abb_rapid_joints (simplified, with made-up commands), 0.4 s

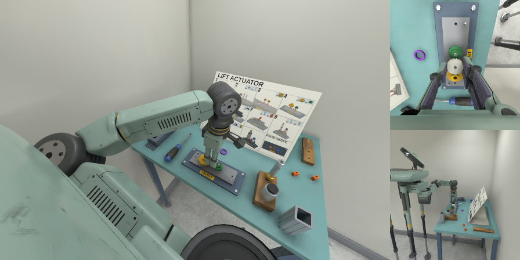R joints -96 101 66 134 65 99 48, 505 142 77, 0 0 -100, -100 -1 0, 33. Torso joints 601. Base. Camera 226 45 486, 62 40 -68, 54 -84 0
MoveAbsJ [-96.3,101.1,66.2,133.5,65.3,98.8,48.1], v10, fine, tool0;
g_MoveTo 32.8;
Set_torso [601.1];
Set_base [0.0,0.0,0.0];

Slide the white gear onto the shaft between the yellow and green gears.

MoveAbsJ [-96.4,100.4,67.5,134.3,66.7,98.2,47.9], v30, fine, tool0;
g_MoveTo 0.0;
